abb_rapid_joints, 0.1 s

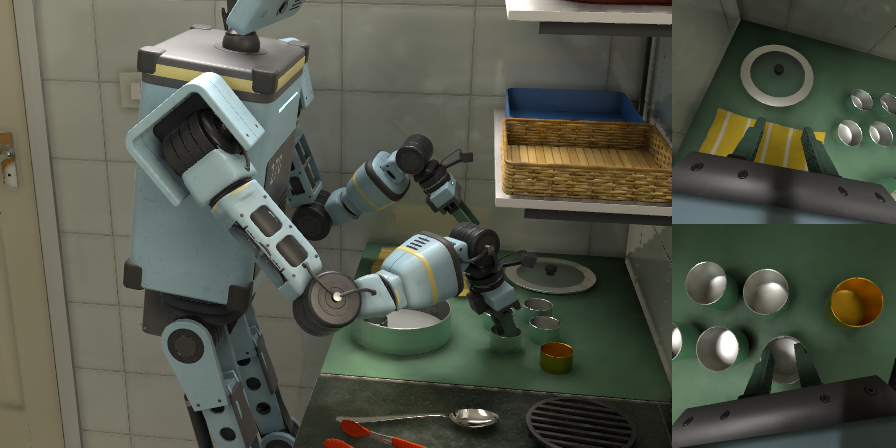R joints 47 15 -45 84 31 -81 13, 540 -86 33, 35 19 -92, 48 -88 0, 29. L joints 19 13 -12 124 5 -94 16, 467 235 127, 65 0 -76, -1 -100 -1, 50. Torso joints 515. Base. Camera 448 -1651 811, -14 93 -34, 99 15 0
T_ROB_R: MoveAbsJ [47.2,14.8,-44.8,84.5,31.3,-80.8,13.5], vmax, fine, tool0;
T_ROB_R: g_MoveTo 29.0;
T_ROB_L: MoveAbsJ [19.5,12.9,-11.5,124.5,5.3,-93.6,16.1], vmax, fine, tool0;
T_ROB_L: g_MoveTo 50.5;
Set_torso [514.8];
Set_base [0.0,0.0,0.0];

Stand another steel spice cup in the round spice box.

T_ROB_R: MoveAbsJ [47.5,15.3,-44.5,86.6,31.9,-82.7,13.7], vmax, fine, tool0;
T_ROB_R: g_MoveTo 37.3;
T_ROB_L: MoveAbsJ [19.5,12.9,-11.5,124.6,5.3,-93.6,16.1], vmax, fine, tool0;
